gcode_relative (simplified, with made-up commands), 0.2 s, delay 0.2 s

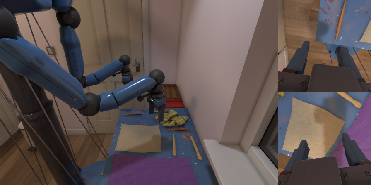R 526 17 1010, 0 0 -100, 55 -84 0, 72. L 333 320 1006, 0 0 -100, 0 -100 0, 63. Base. Camera 494 -612 1504, -7 87 -48, 100 6 -5

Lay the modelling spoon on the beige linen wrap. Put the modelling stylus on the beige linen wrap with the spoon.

T1 G91 G1 X15.1 Y-3.6 Z0.6 A0.0 B0.1 C7.7 S63.1
T2 G91 G1 X5.6 Y-14.6 Z-0.1 A0.0 B0.0 C0.0 S50.9
